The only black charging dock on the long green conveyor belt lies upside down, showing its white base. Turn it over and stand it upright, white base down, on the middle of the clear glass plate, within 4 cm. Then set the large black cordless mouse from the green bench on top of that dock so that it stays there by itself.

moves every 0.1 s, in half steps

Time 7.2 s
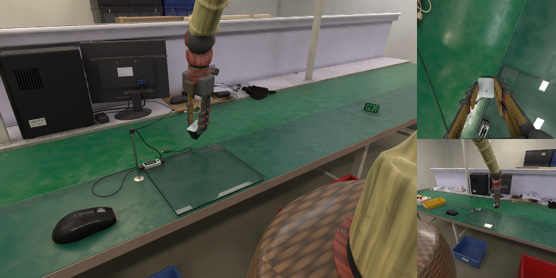C526 R489584457494598518581515443036e522451370

R504488438530500476500
R504494438528500475500
R504496438528500475500
R504496437528500475500
R504498437530500476500
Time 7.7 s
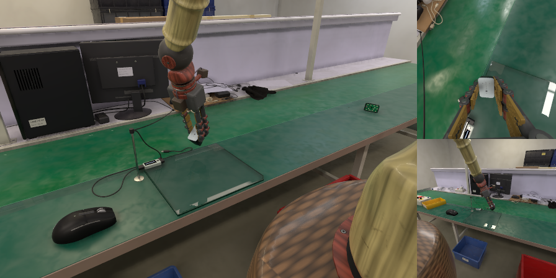C526 R489584441514589542584512447036e516444351

R506500439530500476500
R506504443530500476500
R507506448532500476500
R507512450532500476500
R507514450532500476500
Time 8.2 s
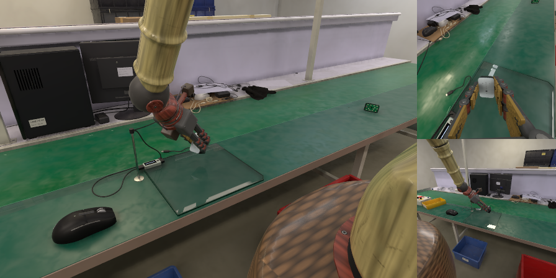C526 R490586426532570565586507450036e511453334

R506514452532500476500
R508518452530500476500
R506518458530500477500
R504520466525500480500
R505524475519500485500
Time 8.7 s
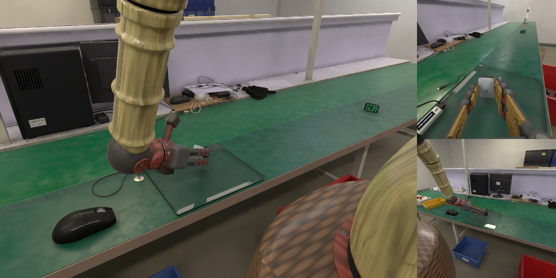C526 R491591415543544579587502451036e502468328

R505526485515500490500
R504520493510500495500
R503508497
Re473496521
Re475492522
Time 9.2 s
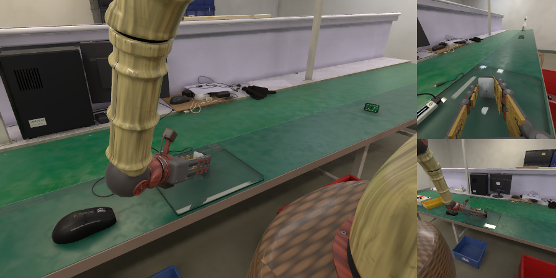C526 R491595414544538581587502451036e497475329

R502498501
Re485502510
hold
hold
hold
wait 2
